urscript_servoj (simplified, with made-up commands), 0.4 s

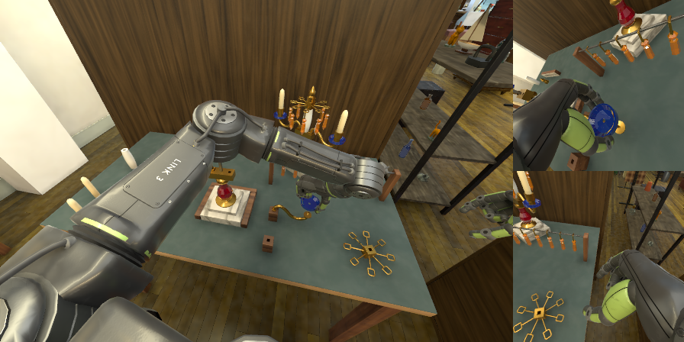R joints 60 72 -51 101 90 -55 34, 519 -304 201, 0 50 -87, 100 0 0, 34, tips 15 13 124, 16 80 126, 6 43 74, -10 40 66, -21 39 59. L joints 97 4 -108 85 71 -102 131, 507 38 114, -2 7 -100, -61 -79 -4, 51, tips 15 -12 124, 24 -78 125, 6 -77 125, -10 -42 56, -22 -42 51. Torso joints 347. Base. Head 24 42. Camera 99 31 573, 68 30 -67, 41 -91 0
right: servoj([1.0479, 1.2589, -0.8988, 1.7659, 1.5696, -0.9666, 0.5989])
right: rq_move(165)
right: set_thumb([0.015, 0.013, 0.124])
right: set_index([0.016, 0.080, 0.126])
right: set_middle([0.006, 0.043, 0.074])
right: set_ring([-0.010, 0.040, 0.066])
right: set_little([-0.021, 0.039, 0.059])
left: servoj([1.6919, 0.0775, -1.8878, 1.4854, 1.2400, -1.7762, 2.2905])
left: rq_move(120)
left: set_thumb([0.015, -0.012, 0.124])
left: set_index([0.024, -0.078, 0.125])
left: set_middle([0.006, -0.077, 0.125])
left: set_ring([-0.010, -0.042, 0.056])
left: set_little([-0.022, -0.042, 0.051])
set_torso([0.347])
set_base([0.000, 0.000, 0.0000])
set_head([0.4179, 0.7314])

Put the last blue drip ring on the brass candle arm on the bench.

right: servoj([1.0480, 1.2591, -0.8988, 1.7668, 1.5697, -0.9663, 0.5993])
right: set_ring([-0.010, 0.041, 0.066])
left: servoj([1.6396, 0.0526, -1.9092, 1.4648, 1.2014, -1.7512, 2.3097])
left: rq_move(159)
left: set_thumb([0.016, -0.027, 0.122])
left: set_index([0.023, -0.070, 0.124])
left: set_middle([0.006, -0.069, 0.123])
left: set_ring([-0.011, -0.042, 0.056])
set_base([0.000, 0.000, 0.0002])
